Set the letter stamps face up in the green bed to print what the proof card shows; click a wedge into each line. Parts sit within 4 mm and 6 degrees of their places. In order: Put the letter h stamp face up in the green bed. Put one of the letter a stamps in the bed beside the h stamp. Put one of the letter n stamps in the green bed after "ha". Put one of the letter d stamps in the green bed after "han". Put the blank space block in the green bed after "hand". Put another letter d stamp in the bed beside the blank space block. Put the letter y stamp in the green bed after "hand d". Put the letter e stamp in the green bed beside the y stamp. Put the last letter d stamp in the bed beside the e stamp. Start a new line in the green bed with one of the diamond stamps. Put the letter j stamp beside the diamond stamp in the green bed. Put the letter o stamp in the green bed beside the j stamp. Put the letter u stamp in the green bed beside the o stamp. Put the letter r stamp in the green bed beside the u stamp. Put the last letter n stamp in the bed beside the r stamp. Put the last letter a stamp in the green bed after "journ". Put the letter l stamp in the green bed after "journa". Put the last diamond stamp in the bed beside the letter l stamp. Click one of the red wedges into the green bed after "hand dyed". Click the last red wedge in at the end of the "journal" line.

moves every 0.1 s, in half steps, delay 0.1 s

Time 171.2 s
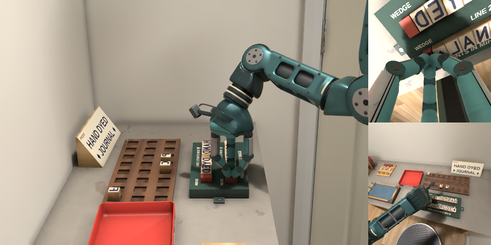C522 R521637518500600500589500546000t500493654i507504654m493504653e582582479

R500526500t500508496i490494495m508495495
hold
hold
R502508498498500498500
R502492498m507496496
R500480498t500502498i497498497m502499498
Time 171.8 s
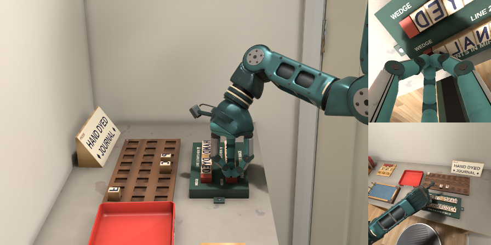C522 R521637518499600501589500546000t500493653i506504653m493504653e583582479

R500470500t500490499i508504498m492505499
R502462500t500482499i515509499m486508500
R502458500t500494500i502501500m498501500
R500462500t500499500i502501501m499501501
R498468502t500499500i503502500m498501500
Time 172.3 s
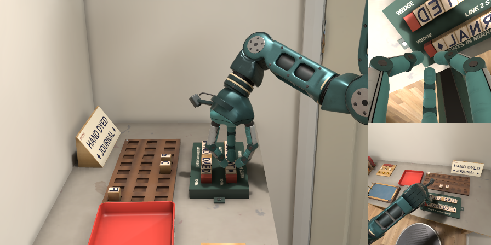C522 R521629518500600500589500546021t500480653i516509652m484509652e582582479

R498460500t500491500i510506500m491505500
R500444500t500485500i514508500m486508500
R502436500t500487500i512507500m488507500
R502438500
R500452500
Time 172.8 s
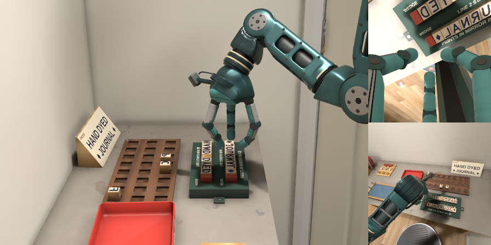C522 R521617518500600500589500546042t500470653i525514653m475514652e580582481

R498470500
R498486500
hold
hold
hold
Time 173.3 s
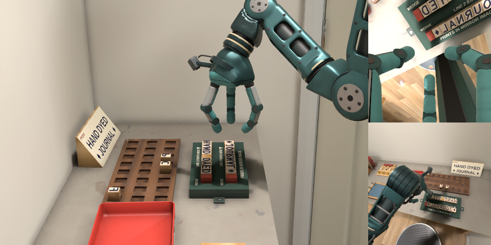C522 R521609518500600500589500546050t500467653i529517652m472516652e578582484

hold
hold
hold
hold
hold
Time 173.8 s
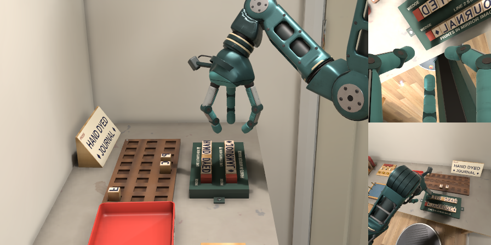C522 R521609518500600500589500546050t500467653i529517652m472516652e577582484

hold
hold
hold
hold
hold
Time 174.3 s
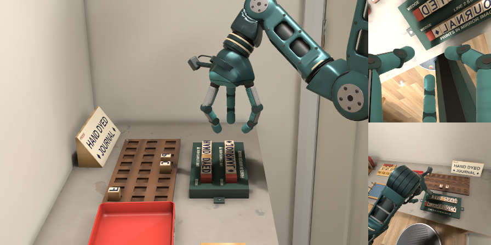C522 R521609518500600500589500546050t500467653i529517652m472516652e577582484

done
